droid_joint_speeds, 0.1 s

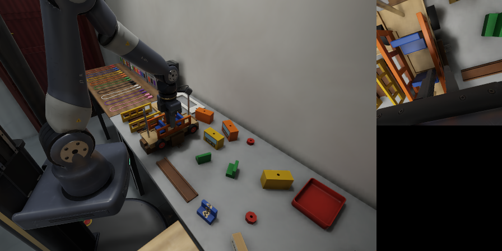R joints -34 26 107 0 48 7, 355 204 121, 0 0 -100, 46 -89 0, 22. Torso joints 457. Base. Camera 337 -426 594, 12 78 -62, 99 -16 -2

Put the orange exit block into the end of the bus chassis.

[0.12, -0.31, -0.24, 0.22, 0.59, 0.19, 0.80, 0.000, 0.000, 0.000, 0.00]
